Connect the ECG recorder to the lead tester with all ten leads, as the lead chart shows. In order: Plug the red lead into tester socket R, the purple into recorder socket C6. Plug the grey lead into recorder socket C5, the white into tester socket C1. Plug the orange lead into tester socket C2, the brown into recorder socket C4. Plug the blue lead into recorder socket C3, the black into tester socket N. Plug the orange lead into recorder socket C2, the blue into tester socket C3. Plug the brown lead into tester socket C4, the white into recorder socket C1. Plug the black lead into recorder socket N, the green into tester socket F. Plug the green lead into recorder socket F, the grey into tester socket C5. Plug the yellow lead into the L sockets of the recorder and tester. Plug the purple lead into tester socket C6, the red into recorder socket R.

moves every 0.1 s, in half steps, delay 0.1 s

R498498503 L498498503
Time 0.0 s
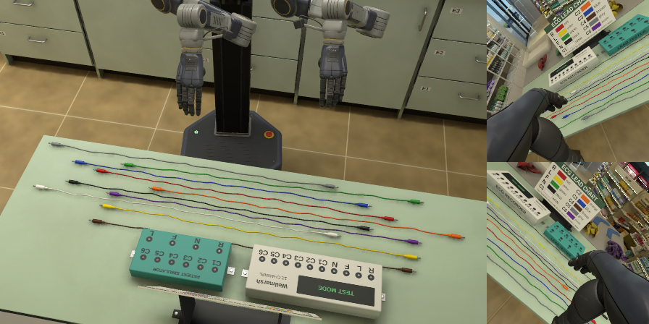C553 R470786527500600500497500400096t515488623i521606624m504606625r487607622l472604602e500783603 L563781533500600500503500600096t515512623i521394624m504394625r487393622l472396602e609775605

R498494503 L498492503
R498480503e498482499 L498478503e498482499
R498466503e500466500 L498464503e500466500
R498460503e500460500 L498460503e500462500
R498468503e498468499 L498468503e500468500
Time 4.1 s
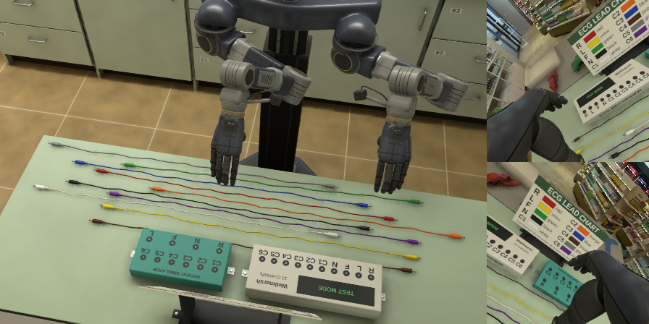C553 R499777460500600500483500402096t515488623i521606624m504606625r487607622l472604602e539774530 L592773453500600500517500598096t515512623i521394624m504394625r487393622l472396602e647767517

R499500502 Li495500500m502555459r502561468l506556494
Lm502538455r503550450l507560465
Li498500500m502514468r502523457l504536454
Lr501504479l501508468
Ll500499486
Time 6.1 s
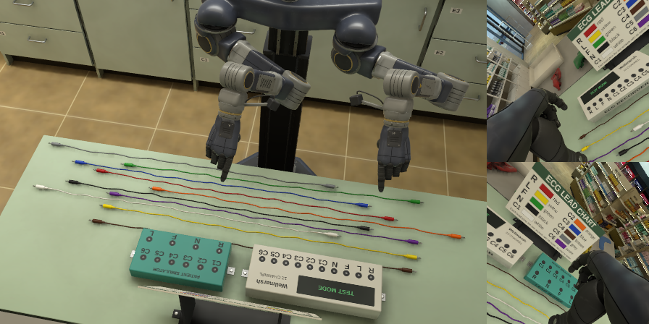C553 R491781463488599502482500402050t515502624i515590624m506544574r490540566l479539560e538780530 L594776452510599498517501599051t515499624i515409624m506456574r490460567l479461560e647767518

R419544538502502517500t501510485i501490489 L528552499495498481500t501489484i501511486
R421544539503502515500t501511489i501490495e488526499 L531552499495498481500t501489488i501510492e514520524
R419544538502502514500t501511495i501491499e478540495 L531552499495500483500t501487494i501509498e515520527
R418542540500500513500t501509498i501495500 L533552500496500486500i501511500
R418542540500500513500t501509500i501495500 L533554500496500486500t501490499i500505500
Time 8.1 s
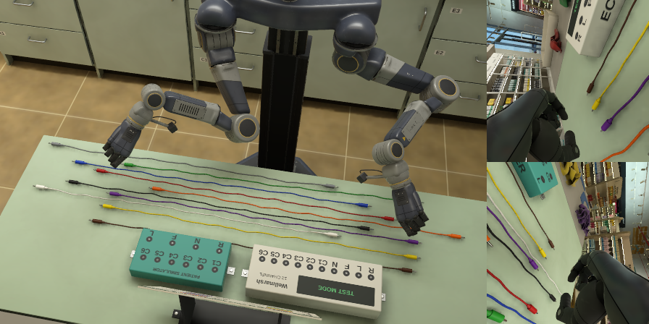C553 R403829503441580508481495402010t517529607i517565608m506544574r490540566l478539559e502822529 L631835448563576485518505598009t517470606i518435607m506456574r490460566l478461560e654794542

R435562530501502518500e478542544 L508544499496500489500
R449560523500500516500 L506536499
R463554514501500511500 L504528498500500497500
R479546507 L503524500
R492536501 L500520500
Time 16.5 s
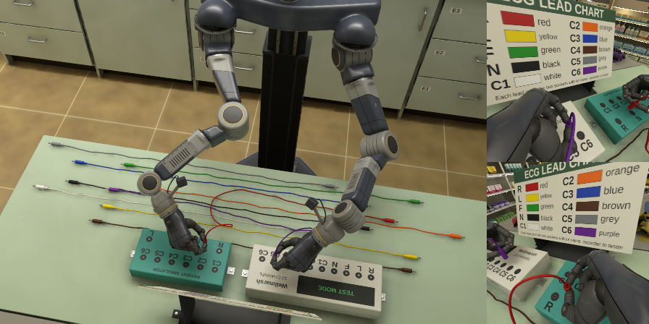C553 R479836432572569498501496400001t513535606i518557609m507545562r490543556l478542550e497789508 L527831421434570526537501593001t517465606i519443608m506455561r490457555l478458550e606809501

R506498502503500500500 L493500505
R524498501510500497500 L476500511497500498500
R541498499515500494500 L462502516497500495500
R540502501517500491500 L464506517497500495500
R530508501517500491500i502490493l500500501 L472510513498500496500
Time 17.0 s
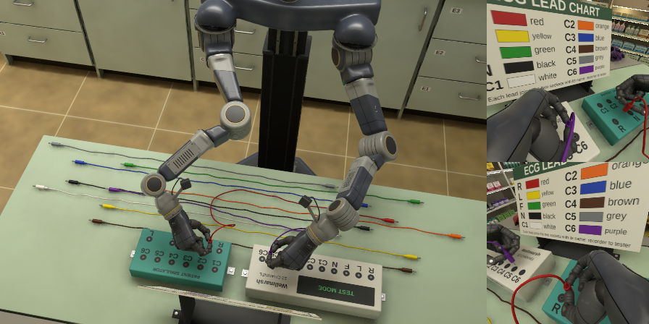C553 R484836432574567502501503400001t513535606i518557609m506545563r490543556l478542550e499789509 L522832423435572525537501593001t517465606i519443608m506455562r490457555l478458551e605810501

R519512502512500494500 L483512509
R509512502 L491512505498500499500
R503506502501500498500
L499500504
R500498503
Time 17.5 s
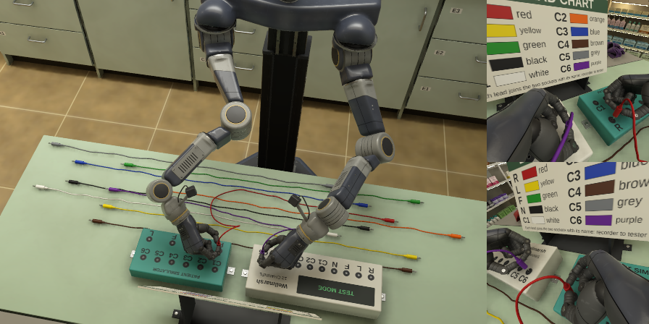C553 R489838432577563509501512401001t513535606i518557608m506545563r490543556l478542551e499789509 L518835424436573524537502593001t517465606i519443608m506455562r490457555l478458551e603811501

hold
hold
hold
hold
hold
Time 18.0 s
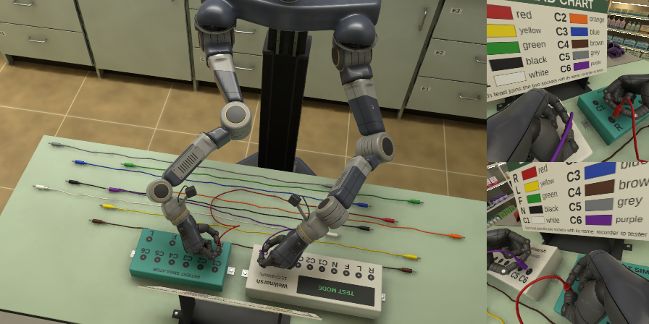C553 R489838432577563508501512401001t513535606i518557608m506545563r490543556l478542551e499790509 L518835424436573524537502593001t517465606i519443608m506455562r490457555l478458551e603811501

hold
L500498503501500498500
R500500503497500500500 L502500504
R500502503 L502502504
R500504503 L500504503
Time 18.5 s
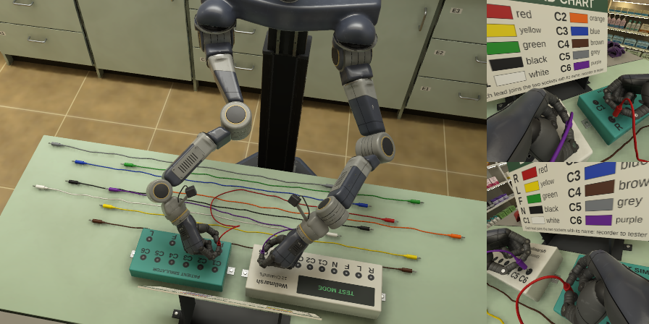C553 R489838432577563508501511401001t513535606i518557608m506545563r490543556l478542551e499790509 L518835424437574524537501593001t517465606i519443608m506455562r490457555l478458551e603811501

R500504503 L499504502
R499506502 L499506502
R499508502 L500508503
R500510503e491498498 L500508503e500496497
R500512503 L500512503i501510494r500500501
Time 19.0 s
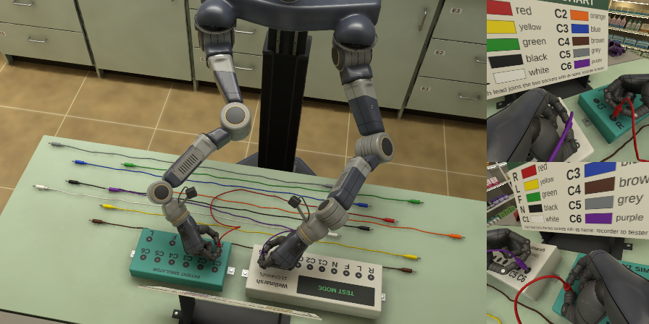C553 R489840432577563508501511401001t513535606i518557608m506545563r490543556l478542551e499791509 L518837424437574524537501593001t517465606i519443608m506455562r490457555l478458551e603811501

R500512503t502510496i502489493l501500500 L500516503t502488494i502512493
R499514504t502512494i502488492 L498518503t501486493i503513492
R500514503t503514493i503486491 L498514503t501484491i503515490
R500510503t503516491 Lt501483490i503516489
Rt503518490i498488492 L499510504t502481488i504518488
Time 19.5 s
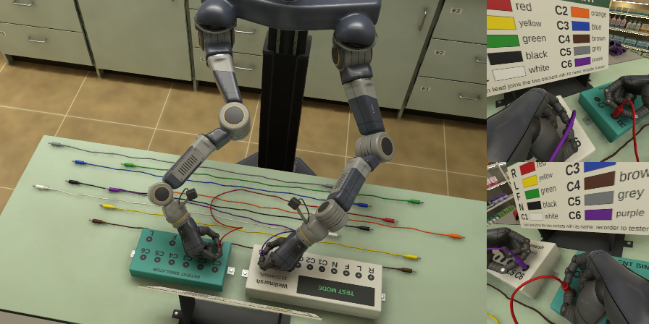C553 R489842432577563508501511401000t514535606i524555607m506545563r490543556l478542551e498791509 L518839424437573524537501593001t518465606i518443608m506455562r490457556l478458551e603811501

Rt504520489i501483489
Ri503482488
Rt504520488
hold
hold
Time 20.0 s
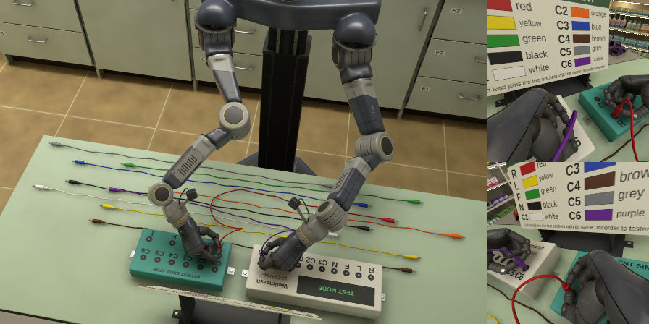C553 R489842432577563507501510401001t514535606i519557608m506545563r490543556l478542551e498791509 L518839424436573524537502593001t518465606i519443608m506455562r490457556l478458551e603811501

hold
hold
R500502503t503513493i502488493 L498504503t501487493i503512493
R500500503t501503498i501497498 L499502502t500497499i500503499
Rt500499500i500501500 L499500502t500501500i500499500
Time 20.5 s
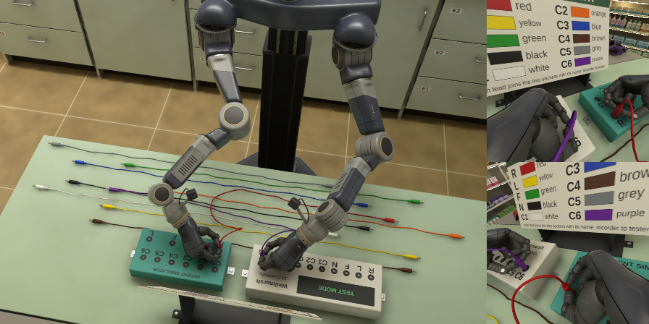C553 R489842432577563508501511401001t513535606i519557608m506545563r490543556l478542551e498791509 L518839424437574524537501593001t518465606i518443608m506455562r490457556l478458551e603811501

R500498503502500501500t500497501i500502500 L499500504500500497500t500503501i500497500
R500498503500500513500t500496501i499504500 L498498503496500486500t500504500i500496500
R500496503499500527500t500497500 L498496503489500476500
R503492502500500533500t501500500i499503500m500499503r500499502l500499501 L496494505488500470500
R502492504500500533500t502501500m500499506r500496504l501497503 L498494506488500470500t500499500i500499500m500501502r500501501l500501501
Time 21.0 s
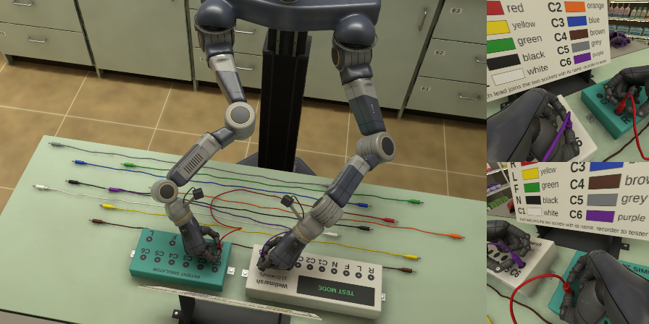C553 R489842432568573508499511401007t513531606i519561608m506545563r490543556l478542551e502791510 L518839424447582520537501593007t518469606i518439608m506455562r490457556l478458551e603809500

R500494503498500534500t503500500m500500506r500499505l500499504 L496496505488500470500m500501505r500500503l500500503
R500496503498500534500m500500506r500499503l500499503 L496498502488500470500t499499500m500500506r500501504l500501504
R503496502500500533500t502500500m500499505r500501504l501500506 L495496503489500469500m500500506r500503505l501503504e486464479
R503496502500500533500m500499504e532504518 L496496505488500470500m500500506r500502505l501502505
R503496502500500533500r500501503 L498496503491500483500m500501505r500501505
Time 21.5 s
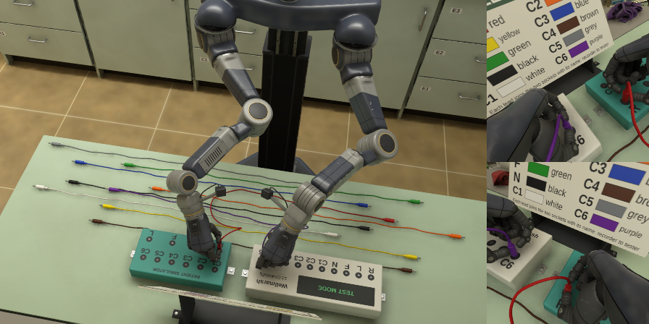C553 R488842432542591507496510401006t517532607i518562608m507544572r490541562l479539557e513792514 L518839424472595511537501593006t517468606i518438608m506455570r490460561l478461556e602801495

R502496501500500533500r500500502l500500501 Lr500500502l500500502
R500498503500500520500m500500501 Lr500500502l500500501
R500498503r500499501
Rr500499501 L499500502i499500500
R499500502500500500500
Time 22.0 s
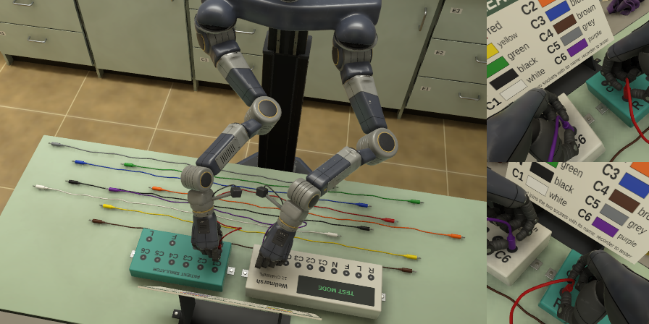C553 R488842432524597507494509401006t517532607i518562608m507543574r490541565l479539559e518794518 L518839424477597508537501593005t517468606i518438608m506456574r490460565l478461559e601799494

hold
Lt500501500
hold
Rt500505500i500495500 L500498503t500495500i501505500l500500501
R498500503 L500496503t500495500
Rt500503500i500495500 L502496501i501505500
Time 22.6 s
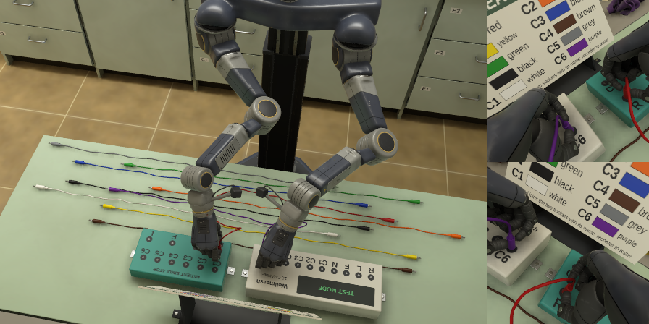C553 R488842432524597507494509401003t517534607i518560608m507543574r490541566l479539559e518794518 L518839424477597508537501593003t517466606i518441608m506456574r490460566l478461560e601799494

Rt500498499i500499499 Lt500499499i500503498
Rt501505496i501493496m500500499r500500499l500500499 Lt502491495i502511494m500500498r500500498l501500498
Rt502514492i503487492m500500497r500500497l500500497 Lt502483490i503517489m500500497r500500497
Rt503519489i504483489l501500497 Lt503481488i504518488m500500497l501500497
Rm500500497r500500497 Lt502480488i503519487m500500497r500500497l501500497
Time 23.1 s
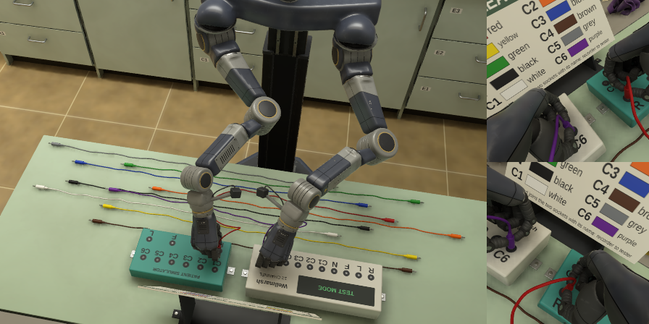C553 R488842432524597507494509401001t518535606i518558607m507543572r490541564l479539557e518794518 L519839424477597508537501593000t518465606i519443608m507456571r490460564l479461558e601799494

R499500504t502518489i504482488m500500497r500500497l501501498 L499500504m500500497r500500497
R498506506t502517490i504483489m500500497l500500498 L501506506i504519487m500500497r500500497l500500498
R498510506t501512494i503487493m500500497r500500497l500500498 L501510506501500498500m500500497r500500497l500500498
R498514506m500500497l500500498 L502514504
R498518506t501513493i503485492m500500497r500501497l500501498 L502518504m500500497r500499497l500499498
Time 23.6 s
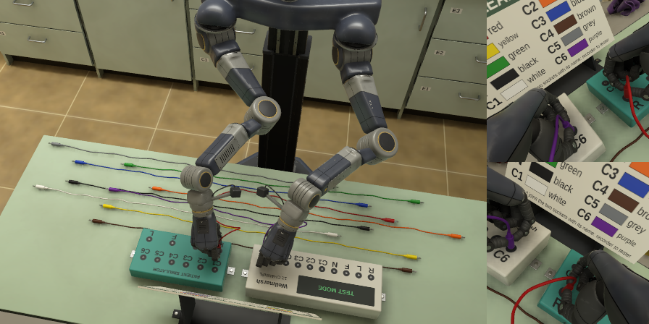C553 R488842432524597506494508401000t518535606i518558607m507543567r490540560l479540554e518794518 L519839424477597508537502593000t517465606i519443608m507456567r490460559l479461554e601799494

R499520504t501515491i503484490m500500497l500501498 L501520506
R499520504t502517491i504482489 L502522504
R499522504t502517491i504481488m500501498r499501499l500501499 L502524504m500499498r499499499l500499499
R499522504l500501499 L501526506
R499524504i504481488m500501499 L501526506
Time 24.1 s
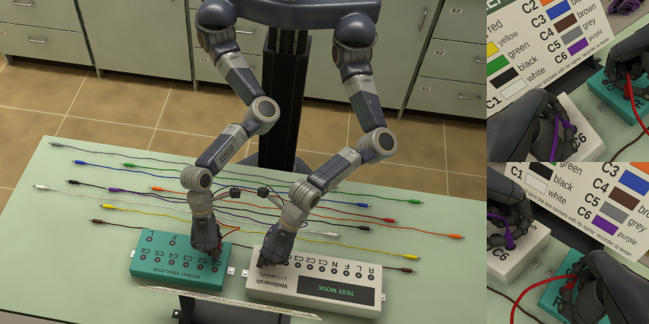C553 R487843432524597506494507400000t518536605i518558607m507544564r490542557l478541552e518795518 L519840424476597507537502593001t518465606i519443608m507456563r490459557l478459552e601800494

Rt501518490r500501499 L502520504r500498499l500499499
R501522506
R501520506
hold
hold
hold
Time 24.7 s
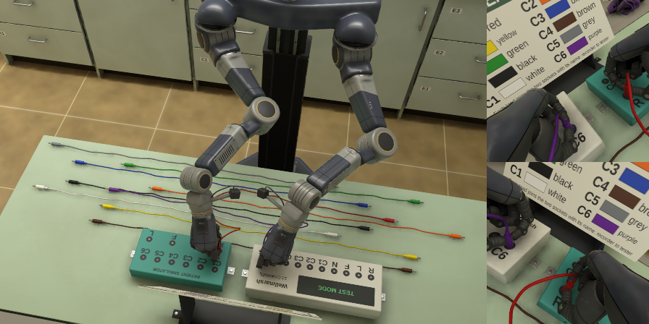C553 R487844432524597506494507400001t518535605i519558607m507545563r490543556l478542551e517795518 L519840424476597507537502593001t518465606i519443608m507455563r490457556l478458551e601800495

R502520507
hold
R502522507
R501520506
hold
R501520506
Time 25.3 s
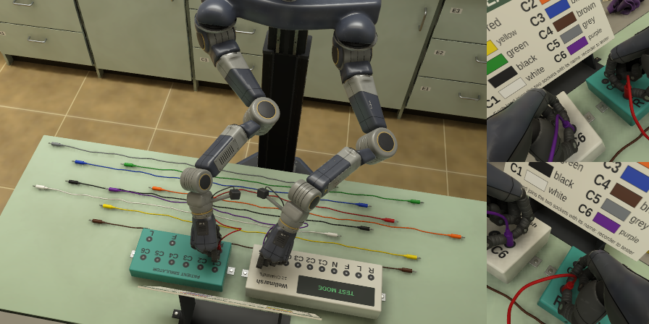C553 R487845432524597506494507400001t518535605i519558607m507545563r490543556l478542551e518796518 L519840424476597507537502593001t518465606i519443608m507455563r490457556l478458551e601800495

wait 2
R499510504t501510495i502490495 L500510503t502482490i504517489m500500501r500500501
R499502502t500500501i500499500 L499502502t501491496i502508495m500501505r500501502l500500502
R499500502t500498500i500501500 L499502502t500502499i500497499m500501509r500501505l501503505
Rt500497501i499503500 Lt500506501i499492500m500499508r500502505l501503507
R499500502t500496501i499504500 L502500501t499507502i498491500m500500506r500501504
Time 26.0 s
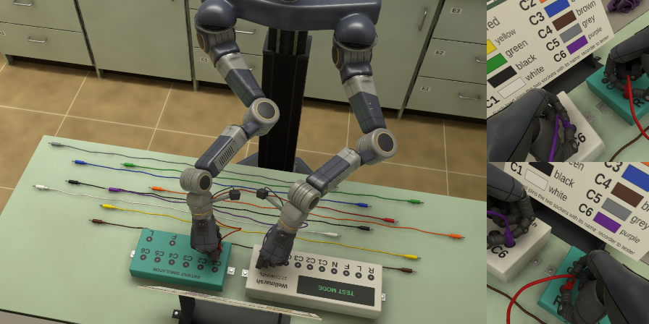C553 R487845432524597507494509401003t518534605i519558607m507545563r490543556l478542551e517796518 L519841424477597509537501593002t518466606i519442607m507456570r490458560l478460554e601800494

R497498500t500497500i500504500e497490495 L503496500t500505501i499494501l500500504
R490492500i500503500m500500501r500500501l500500501 L508492499t500501499i500499500r500500502
R480484500m500499505r500500503l500498504 L516486500t500499499r500500502
R459474501t499499500i499502500m500498507r500499503l500499503 L526478500r500500502
R438464504t499499501i499501501m500499507r500498506l501498505 L533472503r500500502
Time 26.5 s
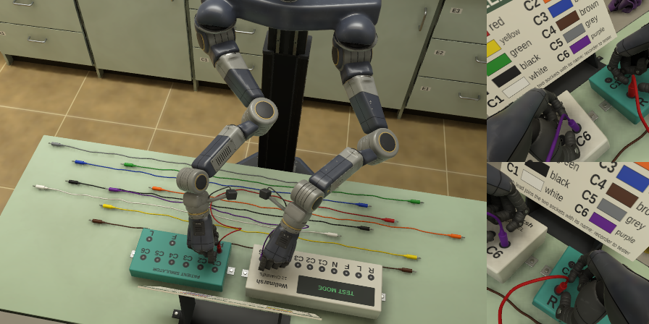C553 R484843431524597507494509401008t518530606i518563607m507544566r490542558l478540553e516794517 L522839423477597509537501593010t518471606i518435608m507456574r490459564l478461560e602800495

R422460515499500507500m500500506l500500503 L540468514497498495500e535486504
R412462525500500516500r500500504l500500503 L545466528496498489500r500501501
R407466534500502520500r500500502l500500502e476496489 L545468540495496481500r500501501
R405470537500502523500m499500501r500500502e477498490 L544472547495494478500
R405474540500502523500l501500501e475500490 L540476552493494477500
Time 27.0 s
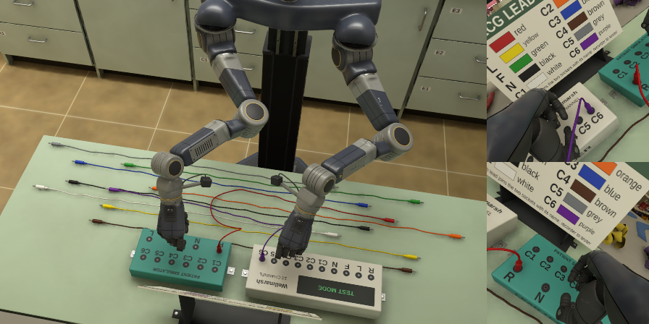C553 R461833437513599507492508401010t517529606i517564608m507543573r490541564l478540558e509791513 L533830429487599504535501594010t517470606i518435608m507456574r490460566l478461560e612796496

R407478541500502520500r500500502l501500501e472502491 L539480557493496477500
R405482542500502520500e466508491 L538484558495496478500
R407484544501502518500e463508491 L539488561495494478500
R407486544499502517500e463504491 L536490561495494481500
R406488545499502517500 L534492563495496481500
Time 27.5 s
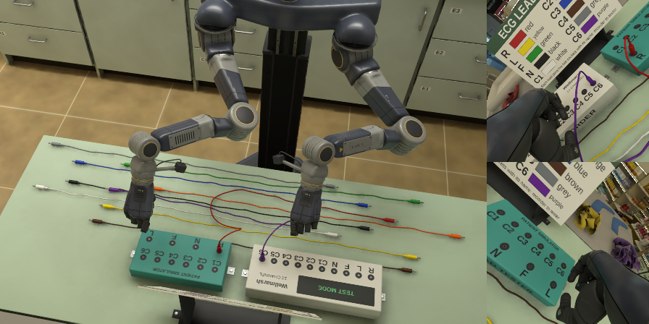C553 R435828448494600507489506401009t517529606i517564608m506543574r490541566l479540559e502792510 L545826444507600497530501595010t517470606i518435608m507456574r490460566l478461560e621793499

R407492547501502518500 L535496566496496479500
R407494547501502518500 L533496564495496481500e516486505
R407494547499500517500 L532500566495496481500e510484503
R407496547499500517500 L532504566495496481500e508490503
R406500548499502517500 L530506565495496481500e502492501
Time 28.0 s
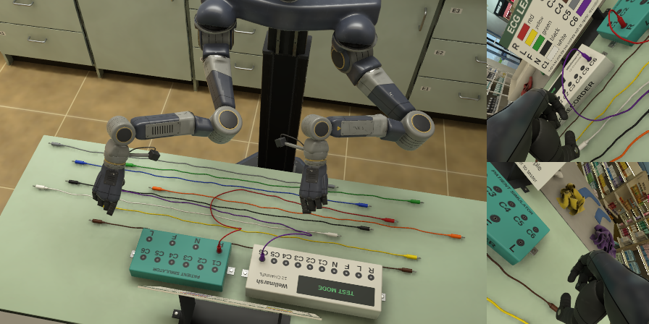C553 R408826460478597507487504401009t517529606i517564608m506543574r490541566l479540559e490794509 L555825461524597492527501596010t517470606i518435608m507456574r490460566l478461560e627790502

R409502548499502517500 L532508563495494481500e503494500
R409504548498502519500 L532512563495494481500e497496498
R409506548498502519500 L530516565496496479500e492496494
R409510548500502520500 L529520564495496478500e485478483
R410512549500502520500 L527524562495494478500e478460473
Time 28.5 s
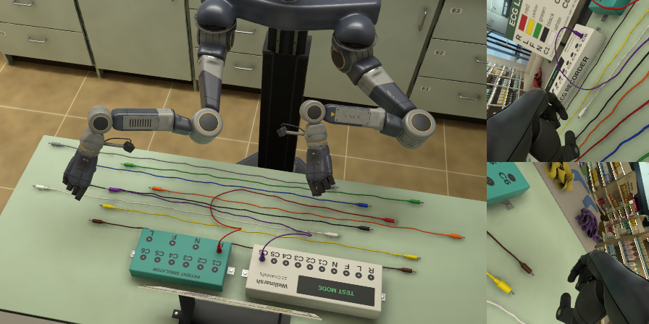C553 R382827473462592507485501401009t517529606i517564608m506543574r490541566l479540559e476797510 L565828478542590488523502597010t517470606i518435608m507456574r490460566l478461560e628789502

R412516547500502520500 L526530561495494478500e463456466
R412520547500502520500 L525534558495494478500e440448460
R413526546500502523500 L522540553493494477500e411430448
R414532544499502524500 L521544545494494475500e386432451
R418542542499502527500 L517546534495494478500e380458464
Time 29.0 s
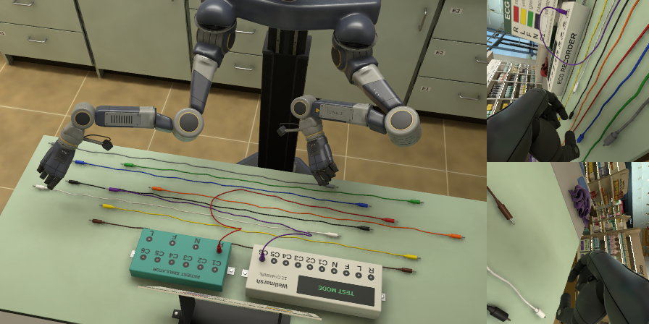C553 R357833486445583508483498401009t517529606i517564608m506543574r490541566l479540559e462802515 L573837493560578484519505598010t517470606i518435608m507456574r490460566l478461560e614775492

R426548539499502527500 L513544526495494481500e396484477
R445550528500502523500 L508538516e426496490
R465548518499502517500 L505534509500498497500e454494494
R484542508 L506528505e468496498
R493534502499500504500 L503522502e481500498
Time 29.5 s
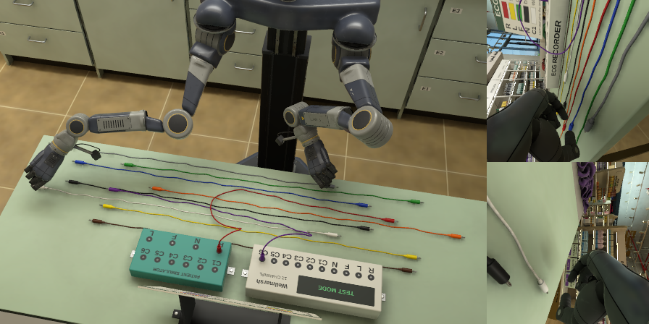C553 R340846493430571509482494402009t517529606i517564608m506543574r490541566l479540559e455810523 L575847497569571484516506598010t517470606i518435608m507456574r490460566l478461560e590769486

R499518502 L502512501e490498500
L502504501e497498500
hold
hold
R503496500
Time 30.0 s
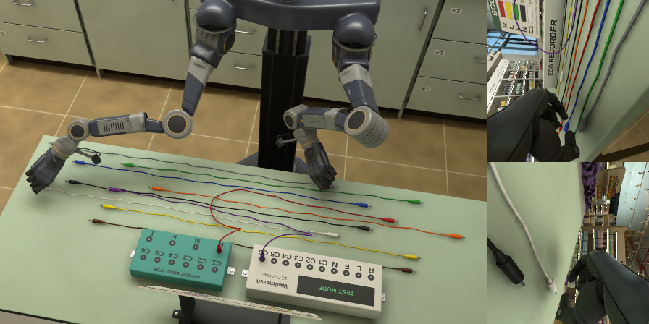C553 R340849493429570509482494402009t517529606i517564608m506543574r490541566l479540559e454812524 L575850497569571484516506598010t517470606i518435608m507456574r490460566l478461560e587769486

hold
R503496500
R504496501 L504502501
R504496501
hold
hold
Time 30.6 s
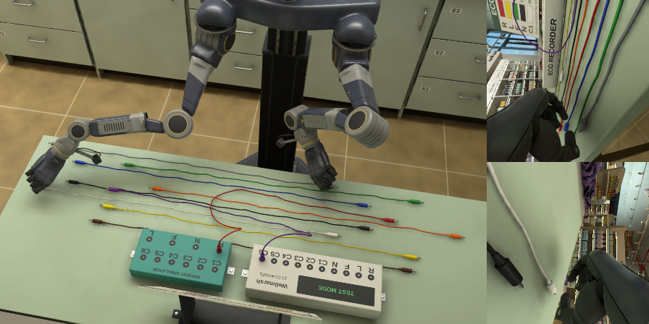C553 R340849493429570509482494402009t517529606i517564608m506543574r490541566l479540559e454812524 L576850497569571484516506599010t517470606i518435608m507456574r490460566l478461560e588769486

R502514501500498500500t500503500i500497500 L500512503500502500500t500497500i500503500
R502530501t501504498i501496498r500500499 L502526504500504500500t500496498i500504498r500500499l501500499
R502530504t500502500i500498500r500499500 L503528502t500498500i500503500r499500500l501500500
R503522502t501503499i501496498r500500499 L503522502t501496498i501504498m500500499r500500499l500500499
R503518502t500500501i500500501r500500501 L503518502t500500501i500500501m500500501r500500501l500500501
